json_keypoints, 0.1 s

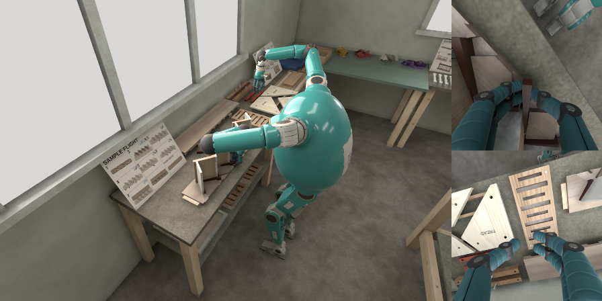R 451 -397 239, 0 0 -100, 19 98 0, 20, tips 0 -19 145, 12 18 147, -12 18 146. L 333 125 32, 14 5 -99, -73 68 -7, 7, tips 0 13 145, 12 -12 146, -12 -11 147. Base. Camera -183 1094 1064, 39 -65 -65, -86 -51 -1
{"right": {"points": [450.6, -396.5, 359.3, 446.9, -416.2, 239.3, 454.3, -377.2, 239.2], "thumb": [0.0, -18.8, 145.4], "index": [11.5, 18.1, 146.8], "middle": [-11.5, 17.8, 146.3]}, "left": {"points": [317.0, 118.6, 150.2, 323.4, 134.2, 30.6, 343.4, 115.7, 32.4], "thumb": [0.0, 12.6, 144.9], "index": [11.5, -12.5, 146.3], "middle": [-11.5, -11.0, 146.7]}, "base": [0.0, 0.0, 0.000]}

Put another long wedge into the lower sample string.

{"right": {"points": [450.6, -396.3, 359.2, 447.0, -416.2, 239.2, 454.4, -376.8, 239.2], "thumb": [0.0, -19.1, 145.5], "index": [11.5, 18.2, 146.8], "middle": [-11.5, 17.9, 146.2]}, "left": {"points": [317.1, 118.7, 149.2, 326.1, 131.7, 29.9, 340.8, 118.2, 31.2], "thumb": [0.0, 10.2, 143.9], "index": [11.5, -10.5, 145.3], "middle": [-11.5, -9.1, 145.7]}}
